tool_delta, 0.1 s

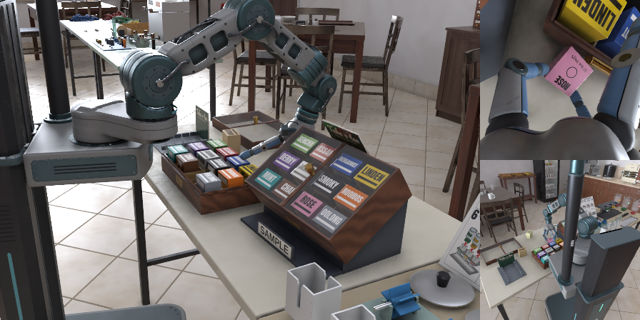R 127 551 1298, -31 95 -4, -15 -1 99, 62, tips 0 -40 157, 127 0 135, 0 41 158, -126 0 136. Base. Camera 594, 0 37 93, 100 -1 0

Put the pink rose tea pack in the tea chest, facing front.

R500500500500500500495t500501500i502500497m500496500r500500500 B500500500
